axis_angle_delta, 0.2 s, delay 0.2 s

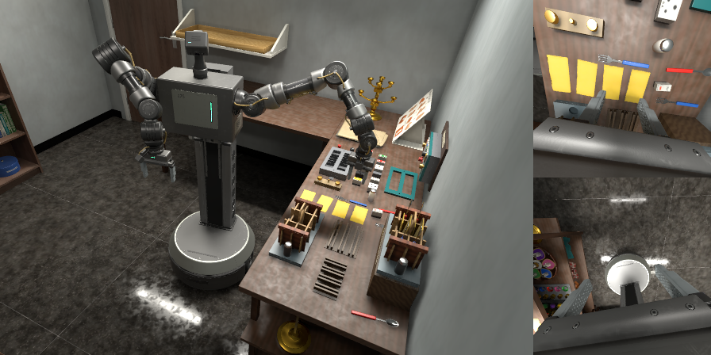R 455 -35 233, 0 0 -100, 0 -100 0, 110. L 139 772 171, 1 -1 -100, 26 96 -1, 56. Base. Camera 1467 587 1063, -80 -14 -58, -21 97 6

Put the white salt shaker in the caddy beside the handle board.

right position: 0.0 0.0 0.0
left position: -6.8 7.8 -5.5; rotation: 0.17 0.13 0.98 2.8
base: 0.0 0.0 0.0
